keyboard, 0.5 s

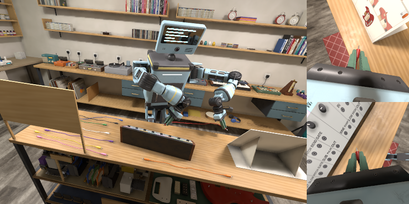R 152 618 843, -51 85 -17, -44 -9 89, 11. L 590 622 851, 46 84 -30, -69 12 -72, 11. Base. Camera 719, 4 47 88, 100 -8 0

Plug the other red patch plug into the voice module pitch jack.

R> a36 r48 s24 i9 q13 l10 x11 L> a135 r28 s31 i12 e18 j6 x10
